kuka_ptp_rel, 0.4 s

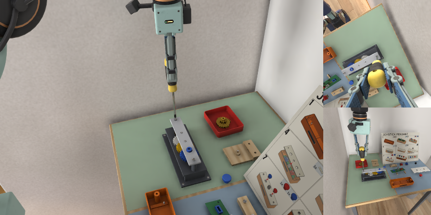R joints -26 38 19 65 -11 79 55, 509 350 250, 0 0 -100, 21 98 1, 31. Torso joints 320. Base. Camera 362 -263 652, 14 76 -64, 97 -24 -7

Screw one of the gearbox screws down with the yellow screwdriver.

PTP_REL {A1 4.68, A2 1.09, A3 8.40, A4 0.26, A5 -5.23, A6 0.71, A7 -43.44}
GRIP(25.1)
